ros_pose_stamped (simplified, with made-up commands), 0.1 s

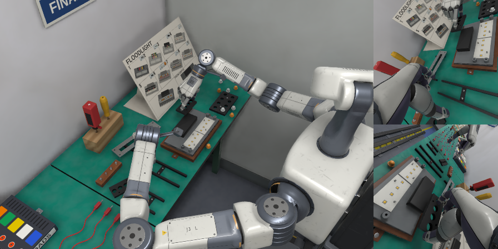R 675 -149 99, 21 4 -98, -13 99 1, 50, tips 15 1 125, 15 88 125, 6 44 67, -10 41 60, -22 41 54. L 579 167 142, 0 0 -100, -82 57 0, 55, tips 15 1 125, 15 -95 126, 6 -44 74, -10 -40 66, -22 -39 60. Base. Camera -15 653 1068, 45 -52 -72, -75 -66 0
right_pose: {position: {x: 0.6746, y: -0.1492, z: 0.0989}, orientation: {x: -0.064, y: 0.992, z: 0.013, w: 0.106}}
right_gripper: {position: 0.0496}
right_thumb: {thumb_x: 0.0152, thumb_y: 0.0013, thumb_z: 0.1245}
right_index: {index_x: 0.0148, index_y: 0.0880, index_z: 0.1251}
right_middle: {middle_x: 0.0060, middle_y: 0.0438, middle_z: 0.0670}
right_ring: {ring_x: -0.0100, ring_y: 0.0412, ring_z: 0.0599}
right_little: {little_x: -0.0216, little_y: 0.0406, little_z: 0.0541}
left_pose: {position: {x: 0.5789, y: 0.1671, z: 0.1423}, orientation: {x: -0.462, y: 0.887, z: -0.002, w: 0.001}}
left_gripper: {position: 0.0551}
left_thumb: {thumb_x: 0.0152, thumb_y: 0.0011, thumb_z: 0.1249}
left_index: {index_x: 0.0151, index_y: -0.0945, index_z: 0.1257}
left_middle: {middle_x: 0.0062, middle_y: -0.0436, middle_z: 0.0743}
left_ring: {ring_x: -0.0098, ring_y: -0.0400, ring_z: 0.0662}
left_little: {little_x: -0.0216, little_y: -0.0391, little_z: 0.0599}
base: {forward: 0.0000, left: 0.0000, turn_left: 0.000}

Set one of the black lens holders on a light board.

right_pose: {position: {x: 0.6229, y: -0.1524, z: 0.0975}, orientation: {x: -0.073, y: 0.992, z: 0.014, w: 0.106}}
right_gripper: {position: 0.0350}
right_thumb: {thumb_x: 0.0152, thumb_y: 0.0062, thumb_z: 0.1245}
right_index: {index_x: 0.0151, index_y: 0.0824, index_z: 0.1252}
right_middle: {middle_x: 0.0060, middle_y: 0.0437, middle_z: 0.0671}
right_ring: {ring_x: -0.0101, ring_y: 0.0413, ring_z: 0.0599}
right_little: {little_x: -0.0209, little_y: 0.0402, little_z: 0.0538}
left_pose: {position: {x: 0.5786, y: 0.1668, z: 0.1422}, orientation: {x: -0.462, y: 0.887, z: -0.001, w: 0.002}}
left_gripper: {position: 0.0550}
left_middle: {middle_x: 0.0062, middle_y: -0.0436, middle_z: 0.0744}
left_ring: {ring_x: -0.0099, ring_y: -0.0400, ring_z: 0.0663}
left_little: {little_x: -0.0214, little_y: -0.0391, little_z: 0.0600}
